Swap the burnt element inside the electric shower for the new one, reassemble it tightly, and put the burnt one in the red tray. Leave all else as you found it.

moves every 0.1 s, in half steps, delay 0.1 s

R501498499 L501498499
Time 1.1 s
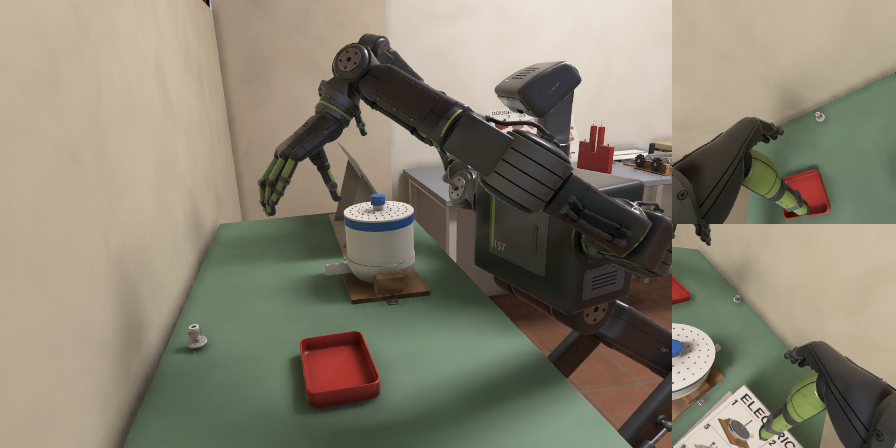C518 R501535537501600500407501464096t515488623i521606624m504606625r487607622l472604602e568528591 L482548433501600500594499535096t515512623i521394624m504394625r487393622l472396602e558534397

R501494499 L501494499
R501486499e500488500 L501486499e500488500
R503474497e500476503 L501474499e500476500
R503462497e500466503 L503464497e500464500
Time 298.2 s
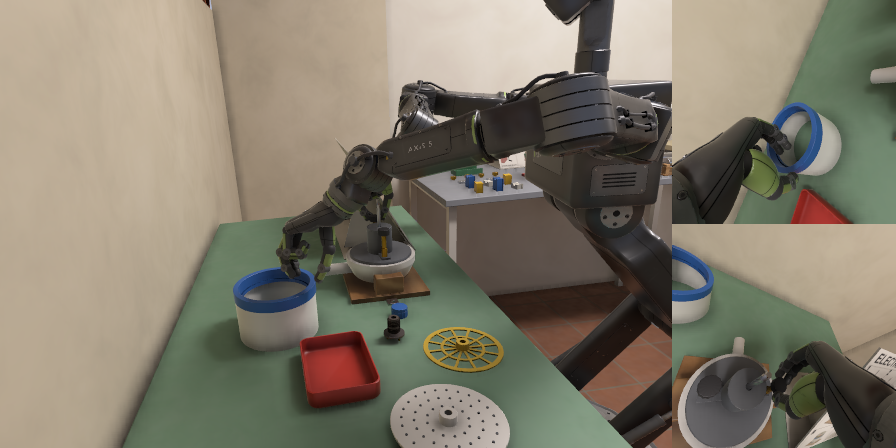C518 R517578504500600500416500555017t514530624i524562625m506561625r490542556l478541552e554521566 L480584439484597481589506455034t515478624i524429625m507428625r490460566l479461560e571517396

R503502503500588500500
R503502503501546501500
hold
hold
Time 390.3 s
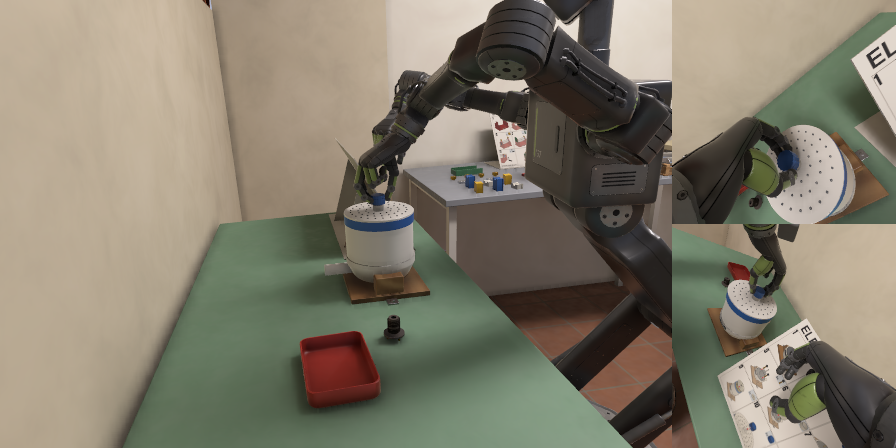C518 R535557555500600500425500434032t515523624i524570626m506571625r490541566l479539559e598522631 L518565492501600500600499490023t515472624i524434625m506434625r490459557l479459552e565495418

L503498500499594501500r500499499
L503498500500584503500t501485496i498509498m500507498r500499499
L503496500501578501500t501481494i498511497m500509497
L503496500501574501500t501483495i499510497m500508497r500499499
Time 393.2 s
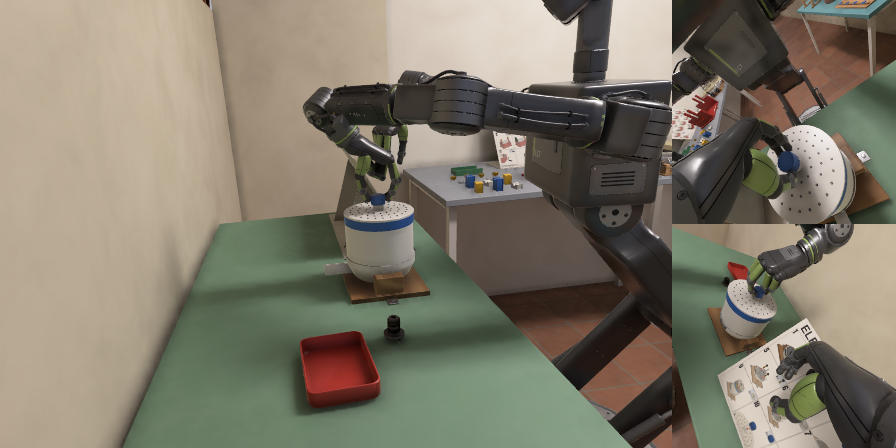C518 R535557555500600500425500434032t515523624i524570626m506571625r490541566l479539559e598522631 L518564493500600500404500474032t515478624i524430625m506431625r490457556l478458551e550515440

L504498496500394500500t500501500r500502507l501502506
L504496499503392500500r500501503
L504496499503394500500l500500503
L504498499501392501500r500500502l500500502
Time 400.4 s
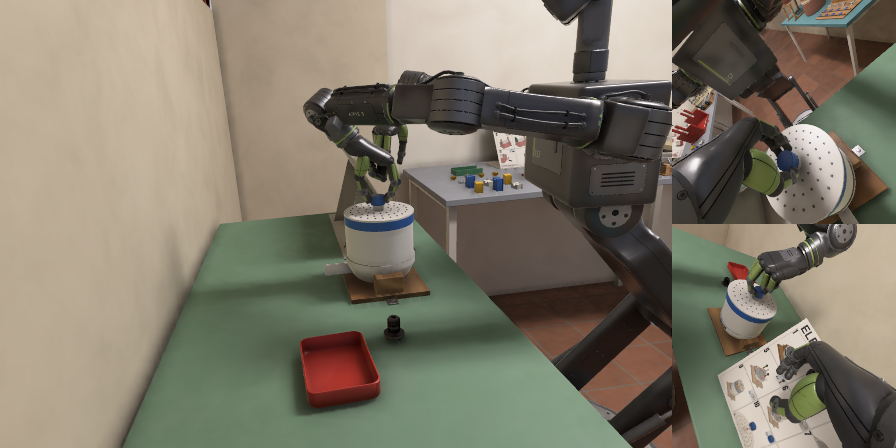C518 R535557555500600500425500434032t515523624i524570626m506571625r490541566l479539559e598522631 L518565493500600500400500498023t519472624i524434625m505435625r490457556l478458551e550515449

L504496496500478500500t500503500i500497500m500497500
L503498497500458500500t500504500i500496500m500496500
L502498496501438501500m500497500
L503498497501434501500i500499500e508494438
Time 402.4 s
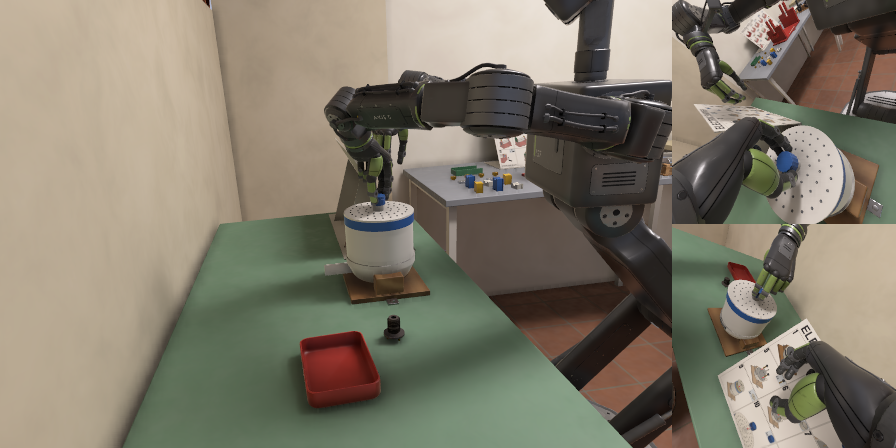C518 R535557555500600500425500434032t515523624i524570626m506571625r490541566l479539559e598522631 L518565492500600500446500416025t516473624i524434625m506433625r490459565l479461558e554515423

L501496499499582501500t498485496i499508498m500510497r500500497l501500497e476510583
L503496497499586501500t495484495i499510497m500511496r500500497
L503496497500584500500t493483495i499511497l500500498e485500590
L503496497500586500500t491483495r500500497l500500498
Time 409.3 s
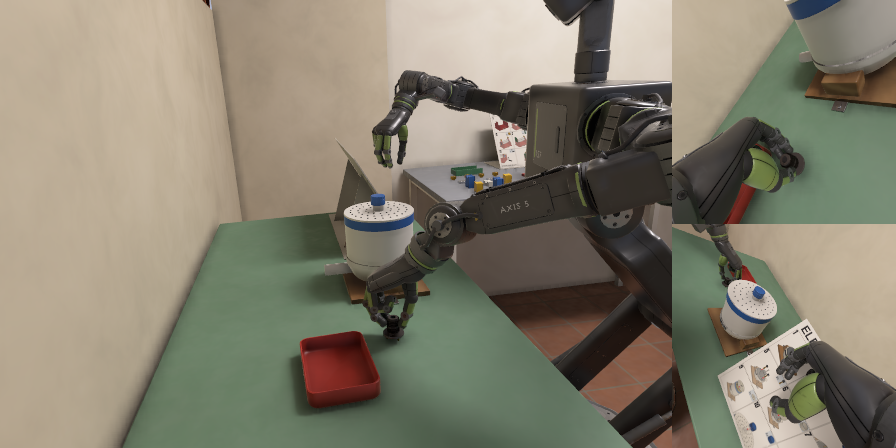C518 R535557554500600500425500434032t515523624i524570626m506571625r490541566l479539559e598522631 L518605431500600500588500453017t515469625i524437626m506437625r490460566l478461560e596529377

Lt501485496i499507498m500504498r500500498l500500499
Lt503475492i498512497m500508496r500500497l501500497
L503492500t503477492
L497464497i498513496m499510496r500500497l501499497
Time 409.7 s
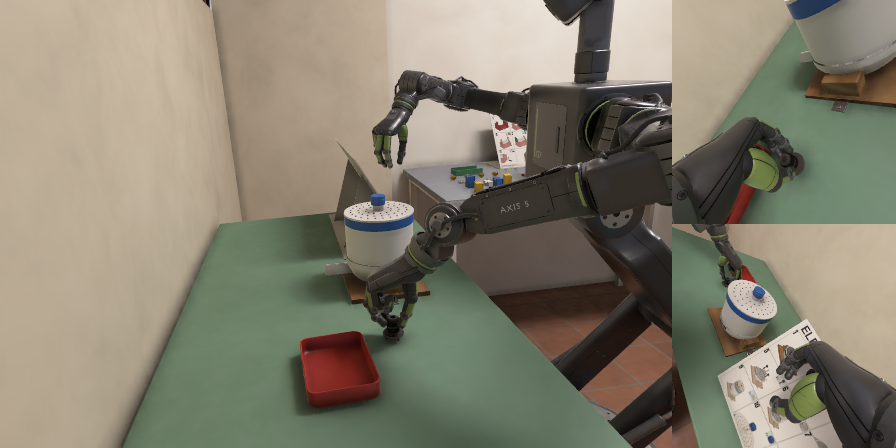C518 R535557554500600500425500434032t515523624i524570626m506571625r490541566l479539559e598522631 L518605431500600500588500453015t515467625i524437626m506437625r490460564l479461558e596529377

L489434491t503480493r500500497l501499497
L469426469
L445438447r500500497l500500498
L429458435t503478492l500500498
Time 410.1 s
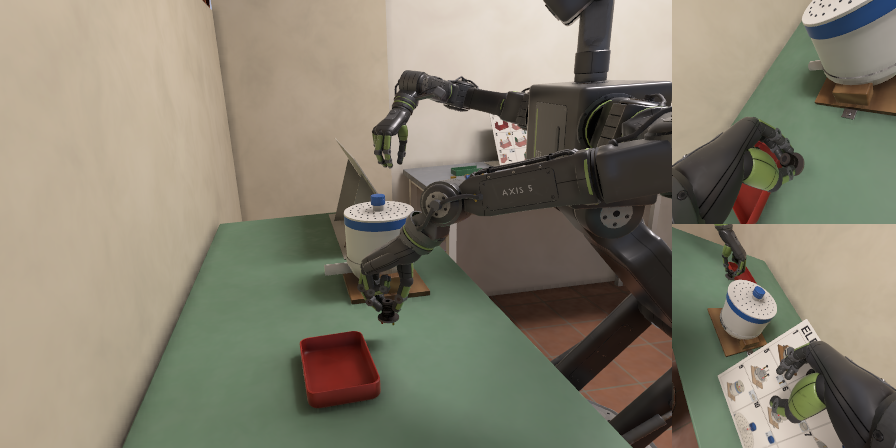C518 R535557555500600500425500434032t515523624i524570626m506571625r490541566l479539559e598522631 L513593427500600500588500453014t515467625i525438626m505438625r490460561l479460555e597527377

L423474429t503475490i497514495m500511495r500499497l500500498
L429484432t504473489i496516494m500512494l500499498
L440492441t504472488m500513494
L460504460r499499498l500499499
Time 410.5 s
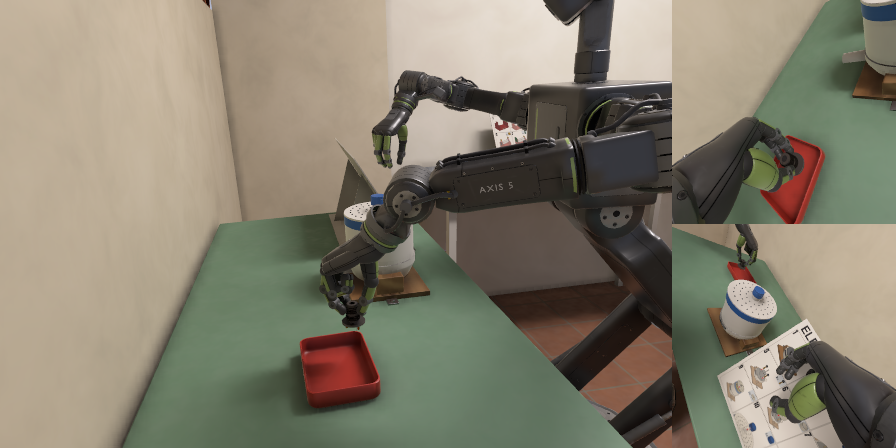C518 R535558554500600500425500434032t515523624i524570626m506571625r490541566l479539559e598522631 L497588412500600500588500452014t515467624i524438626m506438625r490459558l479460552e588527381

L480512478l500499499
L492508491
L499502499t503479492i498513495m500509496r500498499
Lt503480493
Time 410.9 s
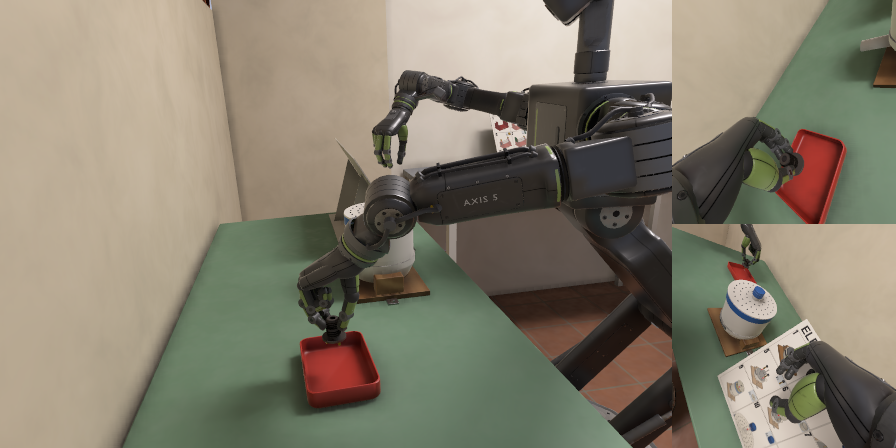C518 R535557554500600500425500434032t515523624i524570626m506571625r490541566l479539559e598522631 L492591407500600500588500452014t515467624i524438626m506438625r490458556l478458551e586528383

L503498500i498513496
L503502500i498512496
L503520503e493500504
L500538506
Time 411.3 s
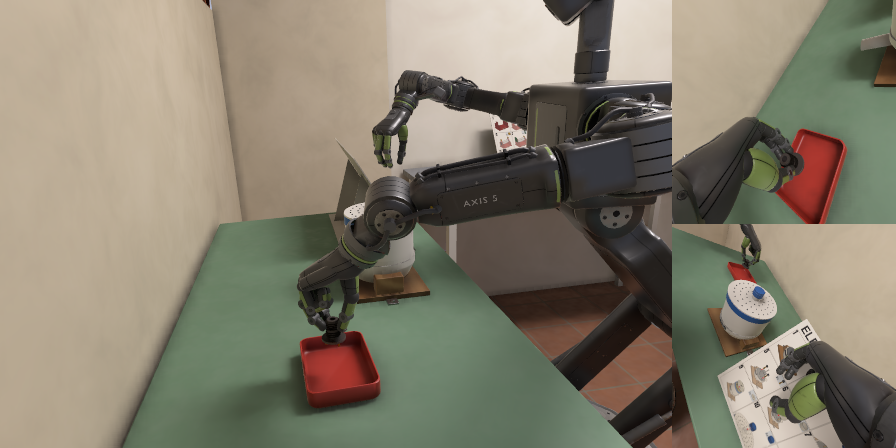C518 R535557554500600500425500434032t515523624i524570626m506571625r490541566l479539559e598522631 L492592407500600500588500453014t515467624i525438626m506438625r490457556l478458551e585528383

L498542504
L500542503
L501534501
L504528502
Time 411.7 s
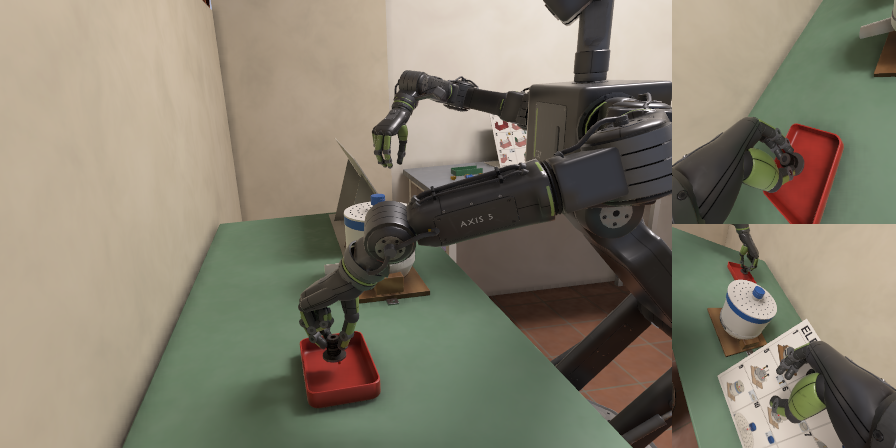C518 R535557554500600500425500434032t515523624i524570626m506571625r490541566l479539559e598522631 L492601408500600500588500452014t515467625i525438626m506438625r490457556l478458551e583531384

L503518500499498501500
L501512501
hold
Lt503478492i497513496
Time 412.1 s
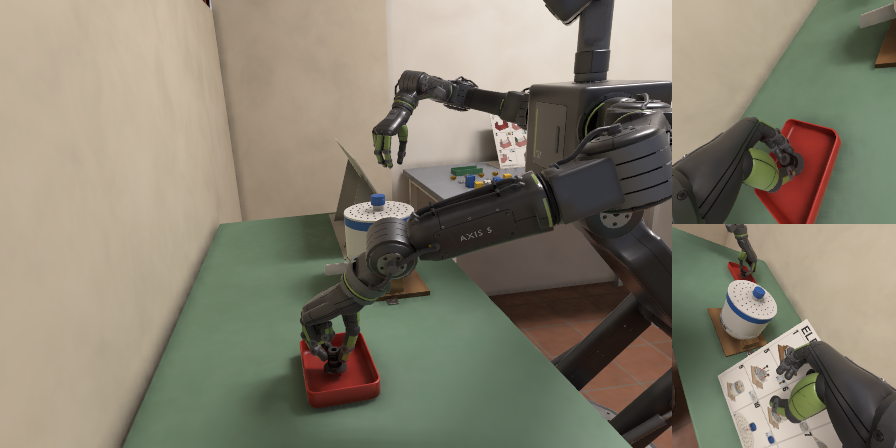C518 R535557554500600500425500434032t515523624i524570626m506571625r490541566l479539559e598522631 L492605408499600500588500453014t514467625i525438626m506438625r490457556l478458551e583533384

L503504500t504475491i497514495m500510496
Lt504473489i497515494m500512495
Lt503478492i498512496m500509496
Lt501492498i499504499m500503499
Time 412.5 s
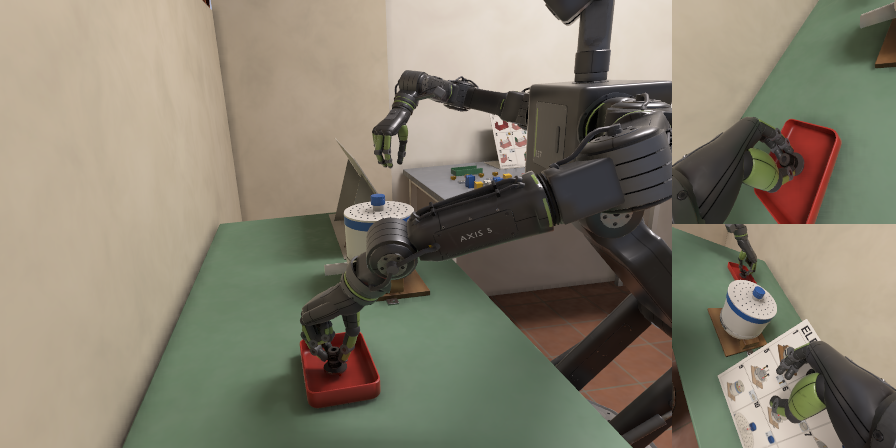C518 R535557554500600500425500434032t515523624i524570626m506571625r490541566l479539559e598522631 L492605408499600500588500453014t514467624i525439625m506438625r490457556l478458551e583533384

L503502500t500501500i500498500m500499500
L503500500t500503500i500496500m500497500
L504494502t500505500i500495500m500495500
L506468503t501510499i500490499m500489500r500502504l500502504
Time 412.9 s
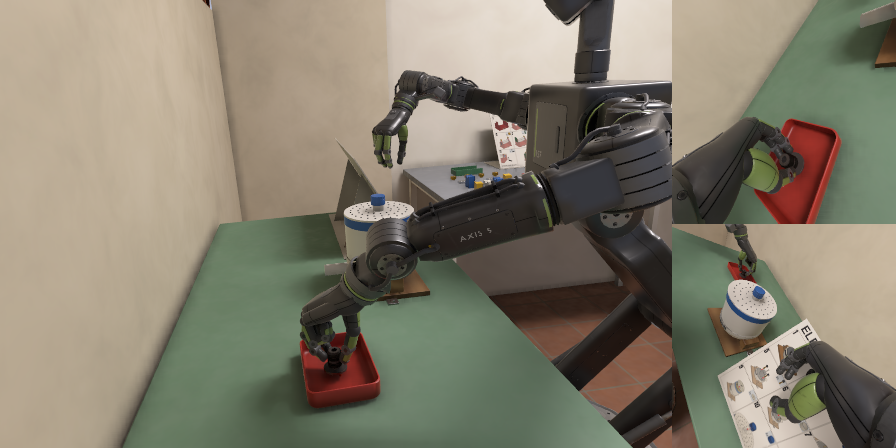C518 R535558554500600500425500434032t515523624i524570626m506571625r490541566l479539559e598522631 L492605408500600500588500453021t514471625i525435626m506435625r490457556l478458551e583532384

L507438504t501508500i499493500m500492501r500501503l500501503
L515416510t501504500i499496500m500497501r500502507l501502506e517468489
L525408515501502499500i499500500m500501500r500501504e526464487
L530404518t500499500r500500504l500500503e530468486
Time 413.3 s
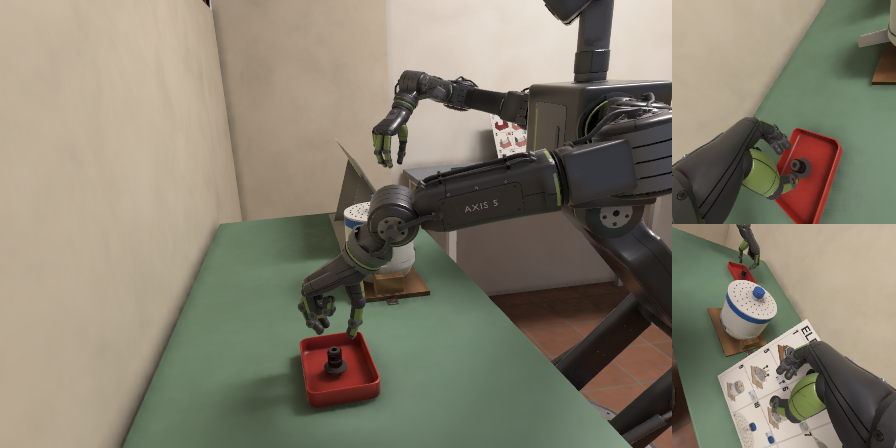C518 R535557554500600500425500434032t515523624i524570626m506571625r490541566l479539559e598522631 L494589410500600500588500453034t515478625i524428625m506428626r490459562l479461557e588526381

L533406521i500501500r500500502l500500502e529474487
L532406522r500500502l500500502e526476490
L532408520e523476492
L529414519r500500502
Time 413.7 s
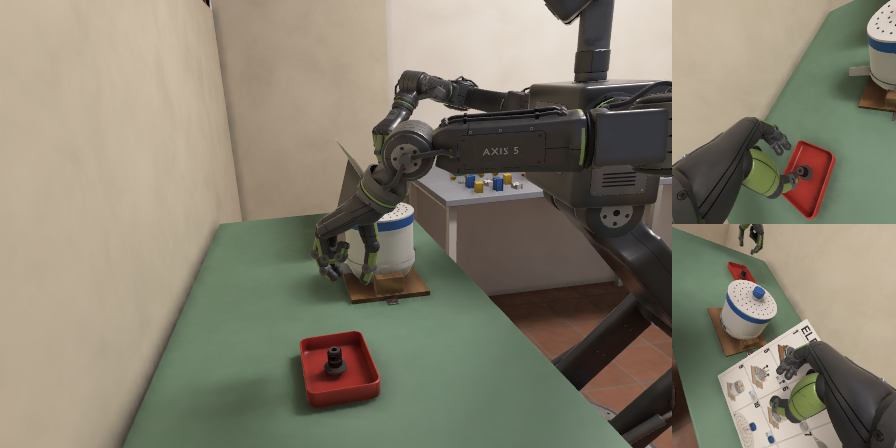C518 R535557554500600500425500434032t515523624i524570626m506571625r490541566l479539559e598522631 L501568414500600500588500453033t515477624i524429625m506429625r490459565l478461559e594521379

L528424518r500501501
L522452515r500501501
L515478510500502500500
L508492506
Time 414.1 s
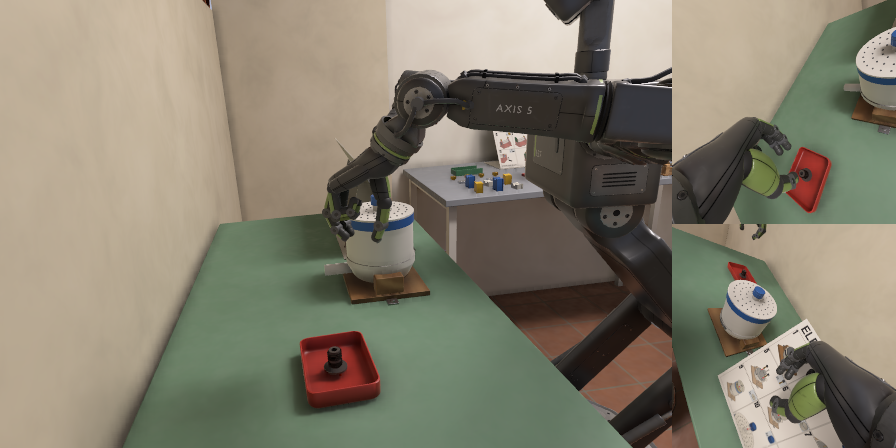C518 R535557555500600500425500434032t515523624i524570626m506571625r490541566l479539559e598522631 L506558417500600500588500452033t515477624i524429625m506429625r490460566l478461559e596519378

L504496502
hold
hold
hold
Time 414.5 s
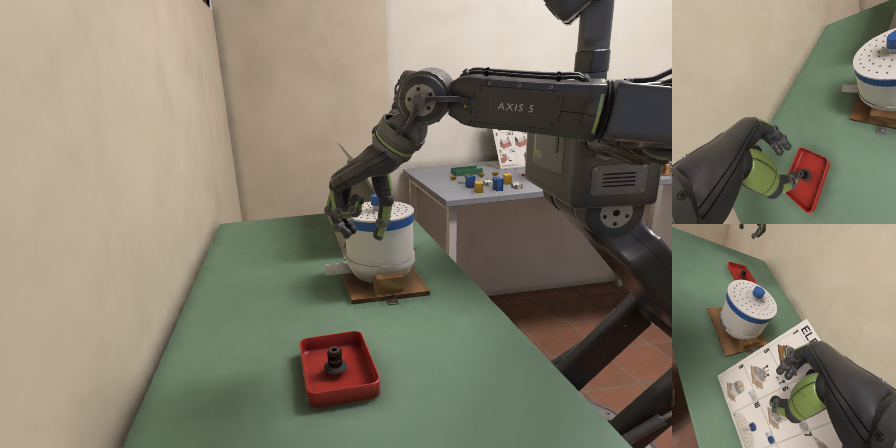C518 R535557554500600500425500434032t515523624i524570626m506571625r490541566l479539559e598522631 L506557417500600500588500452033t515477624i524429625m506429625r490460566l478461559e597519378

hold
hold
hold
hold
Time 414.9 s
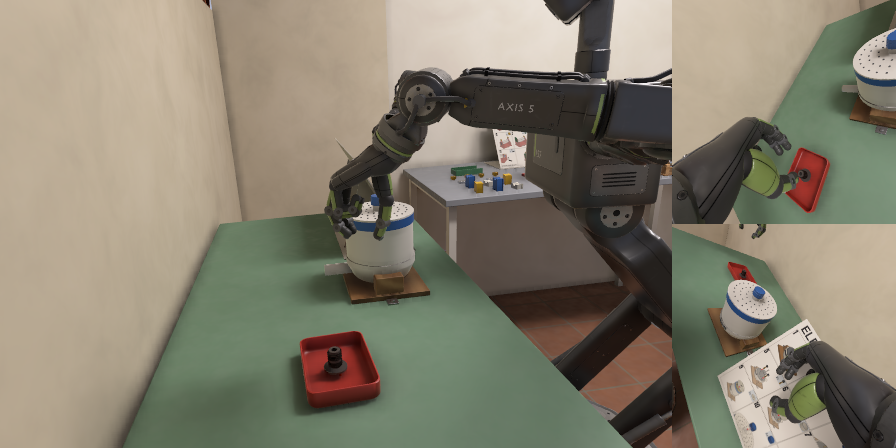C518 R535557554500600500425500434032t515523624i524570626m506571625r490541566l479539559e598522631 L506558417500600500588500452033t515477624i524429625m506429625r490460566l478461559e597519378

done
